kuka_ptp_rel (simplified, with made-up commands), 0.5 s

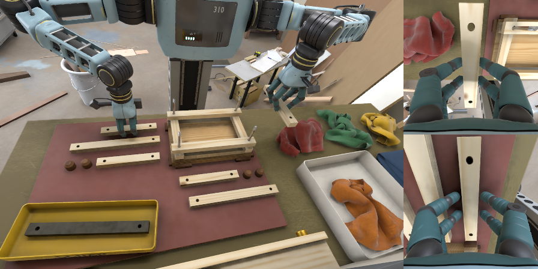R joints 80 83 -100 138 -105 78 54, 314 -272 31, 0 0 -100, -100 -5 0, 33, tips 18 -25 131, 19 24 131, -19 24 130, -19 -24 131. L joints 103 64 -90 127 -79 95 -26, 377 214 181, 0 0 -100, 2 -100 0, 20, tips 19 18 131, 19 -18 131, -19 -19 131, -19 18 130. Torso joints 666. Base. Camera 790 -162 551, -62 20 -76, 17 98 12

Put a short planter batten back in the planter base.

R: PTP_REL {A1 -0.11, A2 0.06, A3 -0.03, A4 -0.01, A5 -0.10, A6 -0.09, A7 -0.05}
R: GRIP(25.3)
R: SET_thumb({thumb_x 0.0, thumb_y 5.0, thumb_z 0.0})
R: SET_index({index_x 0.0, index_y -3.8, index_z 0.0})
R: SET_middle({middle_x 0.0, middle_y -2.7, middle_z 0.0})
R: SET_ring({ring_x 0.0, ring_y 3.6, ring_z -0.1})
L: GRIP(5.4)
